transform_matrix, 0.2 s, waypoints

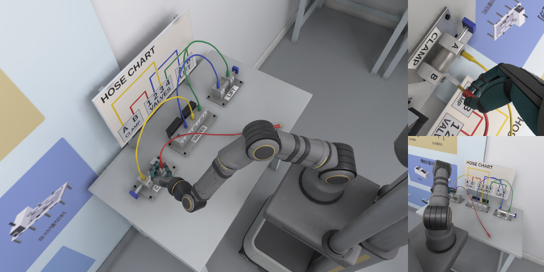R 566 243 129, 65 -69 -30, 72 69 -2, 8, tips 13 26 105, 19 47 106, 4 47 105. Base. Camera 110 510 1152, 33 -38 -86, -82 -56 -7
matrix: -0.221 0.724 0.653 0.566 0.208 0.689 -0.694 0.243 -0.953 -0.018 -0.303 0.129; gripper: 0.008; thumb: 0.013 0.026 0.105; index: 0.019 0.047 0.106; middle: 0.004 0.047 0.105
base: 0.000 0.000 0.000

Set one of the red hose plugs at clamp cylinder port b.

matrix: -0.205 0.616 0.760 0.605 0.101 0.786 -0.610 0.229 -0.973 -0.049 -0.224 0.124; gripper: 0.000; thumb: 0.015 0.048 0.096; index: 0.017 0.035 0.101; middle: 0.005 0.040 0.100
